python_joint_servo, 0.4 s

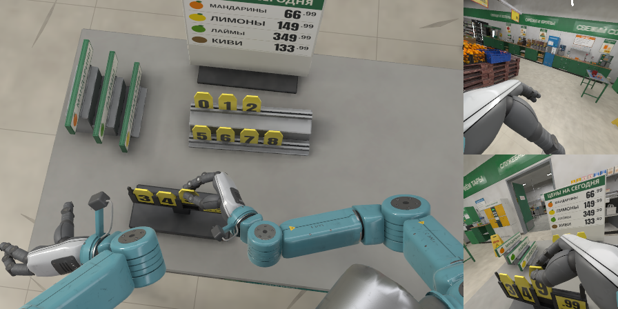R joints 44 13 -79 101 -19 -70 139, 488 82 185, 45 70 -55, 86 -51 6, 0, tips 16 37 125, 21 51 125, 4 51 125. L joints -24 141 37 136 -105 99 20, 434 348 457, 77 21 -61, 27 -96 0, 96, tips 15 12 123, 21 -106 124, 4 -106 125. Torso joints 392. Base. Camera 92 145 1440, 33 -13 -94, -37 -93 0
right.servo_j([0.772, 0.229, -1.377, 1.772, -0.340, -1.218, 2.428])
right.gripper.move(0.000)
right.move_thumb(0.016, 0.037, 0.125)
right.move_index(0.021, 0.051, 0.125)
right.move_middle(0.004, 0.051, 0.125)
left.servo_j([-0.421, 2.465, 0.640, 2.373, -1.839, 1.737, 0.351])
left.gripper.move(0.096)
left.move_thumb(0.015, 0.012, 0.123)
left.move_index(0.021, -0.106, 0.124)
left.move_middle(0.004, -0.106, 0.125)
torso.move(0.392)
base.move(0.000, 0.000, 0.000)

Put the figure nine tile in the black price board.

right.servo_j([0.756, 0.227, -1.381, 1.744, -0.362, -1.193, 2.443])
right.move_thumb(0.016, 0.047, 0.121)
right.move_index(0.020, 0.045, 0.122)
right.move_middle(0.004, 0.047, 0.124)
